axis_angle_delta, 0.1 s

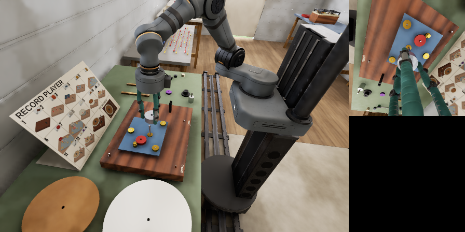R 500 195 173, 0 0 -100, 42 91 0, 56. Base. Camera 370 729 651, 5 -75 -66, -99 -12 6

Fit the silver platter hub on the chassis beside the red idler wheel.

position: -0.7 3.5 0.0; rotation: 0.00 -0.01 1.00 4.8; gripper: 4.7
base: 0.0 0.0 0.0
